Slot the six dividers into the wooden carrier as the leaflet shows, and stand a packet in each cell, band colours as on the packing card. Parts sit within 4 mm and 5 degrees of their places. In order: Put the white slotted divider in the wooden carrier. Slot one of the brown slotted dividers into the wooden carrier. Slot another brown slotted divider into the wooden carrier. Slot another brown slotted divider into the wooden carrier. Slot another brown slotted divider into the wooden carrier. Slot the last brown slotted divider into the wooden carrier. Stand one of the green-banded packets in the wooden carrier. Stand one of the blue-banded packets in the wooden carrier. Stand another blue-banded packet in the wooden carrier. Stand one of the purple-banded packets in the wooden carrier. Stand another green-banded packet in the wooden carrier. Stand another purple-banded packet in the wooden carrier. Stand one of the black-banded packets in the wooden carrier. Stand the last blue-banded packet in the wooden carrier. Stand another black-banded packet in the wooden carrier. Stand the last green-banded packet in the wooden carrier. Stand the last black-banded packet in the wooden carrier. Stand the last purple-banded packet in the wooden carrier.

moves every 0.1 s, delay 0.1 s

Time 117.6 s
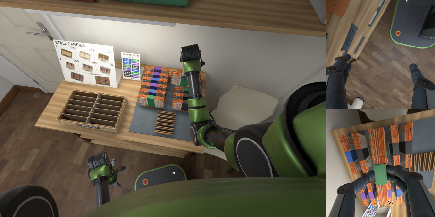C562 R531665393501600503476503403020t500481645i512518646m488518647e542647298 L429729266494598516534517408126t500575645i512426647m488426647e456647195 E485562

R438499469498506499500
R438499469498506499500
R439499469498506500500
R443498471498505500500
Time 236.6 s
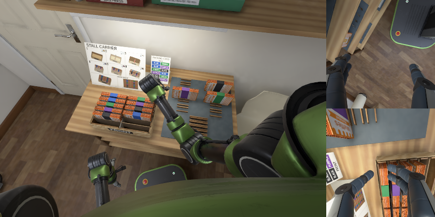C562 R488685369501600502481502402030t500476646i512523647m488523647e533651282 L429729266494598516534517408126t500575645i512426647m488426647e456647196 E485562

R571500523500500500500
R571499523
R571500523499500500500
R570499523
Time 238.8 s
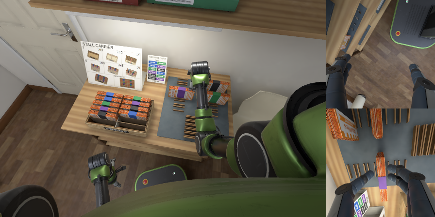C562 R548685388501600500482500402030t500476646i512523647m488523647e550651287 L431730265494599516534517408126t500575645i512426647m488426647e459647195 E485562

R502500499 B474446499
B475448499
B478453500
B482462500
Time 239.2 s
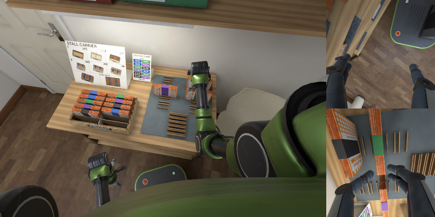C562 R545686389500600500482500402030t500476646i512523647m488523647e546651288 L428729266493598516534518408126t500575645i512426647m488426647e454647196 E485562

B487474499
B493486499
hold
hold
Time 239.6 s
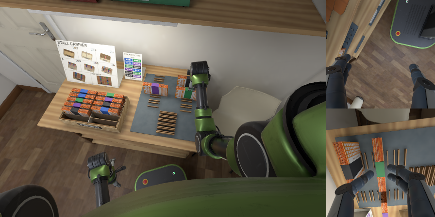C562 R544685389499600500482500402030t500476646i512523647m488523647e545651288 L428729266493598516534518408126t500575645i512426647m488426647e453647196 E485562

hold
hold
hold
hold
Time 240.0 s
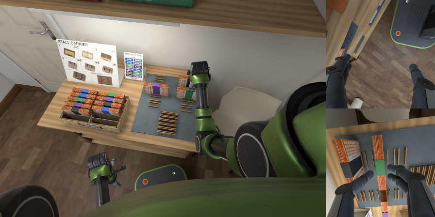C562 R546685388500600500482500402030t500476646i512523647m488523647e548651287 L430730266494599516534517408126t500575645i512426647m488426647e457647195 E485562

hold
hold
hold
R497506500500499500500
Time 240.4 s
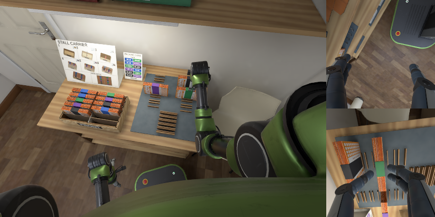C562 R546685389500600500482500402030t500476646i512523647m488523647e547651288 L429729266494598516534517408126t500575645i512426647m488426647e455647196 E485562

R496513500
R496519500
R496522500500499500500
R497523500
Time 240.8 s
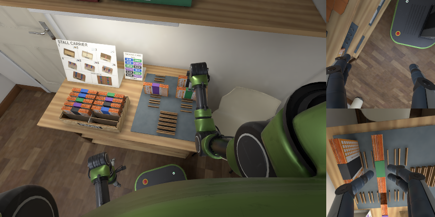C562 R545689389500600500483500401030t500476646i512523647m488523647e547651287 L429729266494598516534517408126t500575645i512426647m488426647e456647195 E485562

R498522499
R499515499
hold
hold
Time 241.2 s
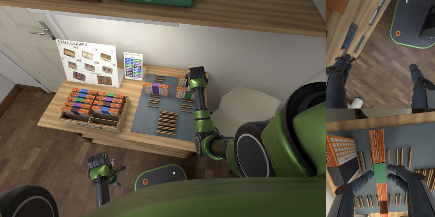C562 R544696389500600500484500401030t500476646i512523647m488523647e547651286 L429729266494598516534517408126t500575645i512426647m488426647e456647195 E485562

hold
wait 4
R499500499
hold
hold
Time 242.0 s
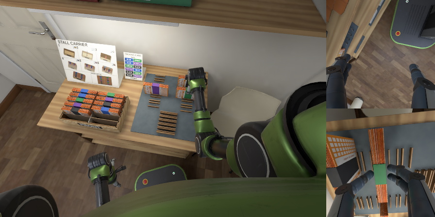C562 R544697389500600500484500401030t500476646i512523647m488523647e547651286 L429729266494598516534517408126t500575645i512426647m488426647e456647195 E485562

hold
Rt500506500i500495500m500495500
Ri500494500m500494500
Rt500506500i500494500
Rt500502499i500494499
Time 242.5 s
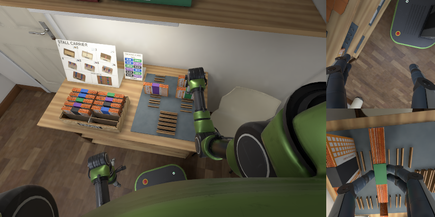C562 R544697389500600500484500401023t500480646i512520647m488519647e547651286 L429729266494598516534517408126t500575645i512426647m488426647e456647195 E485562

Rt500506498i500496499m500497499
Rt500510496i500494497m500494497
R500498499t500514495i500492497m500491497
R500491499t500513495
R500481499t500512496i500491497m500491497
